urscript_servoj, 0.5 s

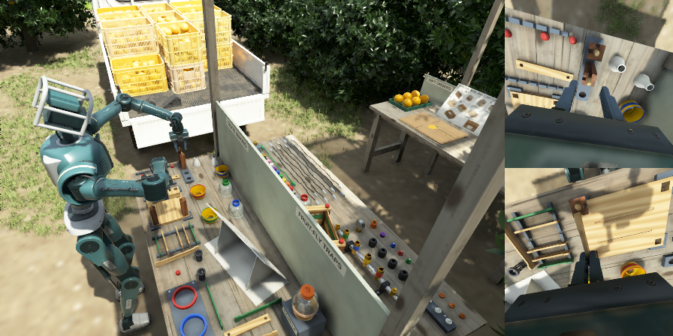R joints 98 36 -110 119 -92 73 -97, 367 -115 179, -1 0 -100, 1 100 0, 5. L joints 101 41 -121 75 -75 70 -61, 547 296 173, -1 -1 -100, 100 -1 -1, 44. Torso joints 492. Base. Camera 268 -1409 1297, 33 72 -61, 91 -41 0
servoj([1.7044, 0.6283, -1.9268, 2.0808, -1.6068, 1.2818, -1.6966]) # right
rq_move(244) # right
servoj([1.7547, 0.7157, -2.1074, 1.3123, -1.3066, 1.2143, -1.0676]) # left
rq_move(154) # left
set_torso([0.492])
set_base([0.000, 0.000, 0.0000])

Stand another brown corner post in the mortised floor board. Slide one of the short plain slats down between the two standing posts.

servoj([1.6495, 0.6262, -1.9565, 2.0685, -1.6822, 1.2335, -1.6941]) # right
rq_move(255) # right
servoj([1.7552, 0.7162, -2.1079, 1.3132, -1.3073, 1.2139, -1.0671]) # left
set_base([0.000, 0.000, -0.0001])
